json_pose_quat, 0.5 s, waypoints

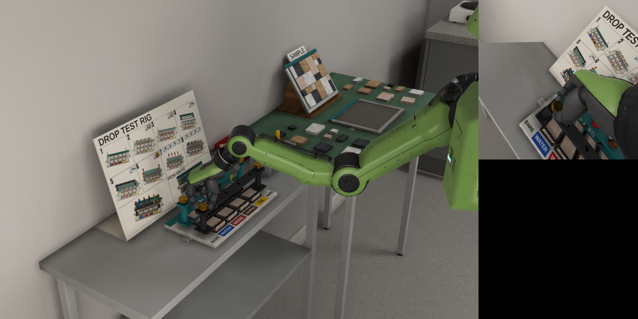R 710 -176 96, 0 0 -100, 100 -6 0, 11, tips 10 29 124, 16 64 125, 7 45 69, -10 42 61. Base. Camera 427 1174 972, 12 -87 -47, -99 -13 0
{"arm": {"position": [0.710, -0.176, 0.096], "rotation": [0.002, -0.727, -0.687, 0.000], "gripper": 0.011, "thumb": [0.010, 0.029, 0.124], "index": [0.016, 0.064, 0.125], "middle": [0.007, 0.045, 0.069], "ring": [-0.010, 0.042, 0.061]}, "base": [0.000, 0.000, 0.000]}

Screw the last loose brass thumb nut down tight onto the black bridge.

{"arm": {"position": [0.710, -0.179, 0.097], "rotation": [0.002, -0.729, -0.685, 0.001], "gripper": 0.013, "thumb": [0.002, 0.028, 0.124], "index": [0.028, 0.066, 0.125], "middle": [0.007, 0.045, 0.070], "ring": [-0.010, 0.041, 0.062]}}
